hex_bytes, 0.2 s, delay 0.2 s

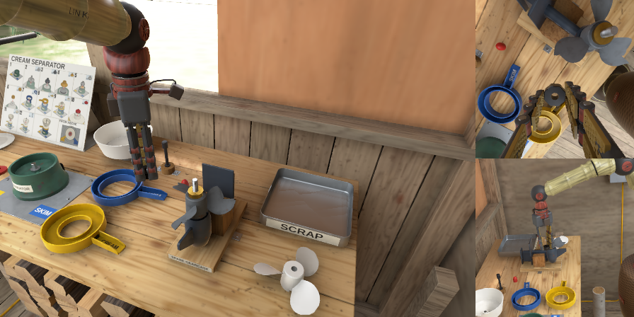R -191 371 523, -1 100 -1, 27 -1 -96, 35. Camera 579, 1 55 83, 100 -3 0

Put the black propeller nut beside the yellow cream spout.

7337849498017EE9B2CD7
